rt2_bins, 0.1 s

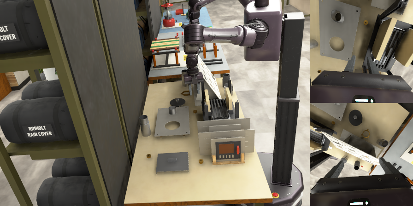R 491 -301 389, 0 0 -100, 74 -67 0, 110. L 417 127 229, 0 0 -100, -91 -40 0, 36. Base. Camera 18 1668 1061, 35 -80 -48, -94 -33 -14

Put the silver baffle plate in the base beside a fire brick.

0 128 128 128 128 128 128 0 131 149 122 127 127 146 172 128 128 128
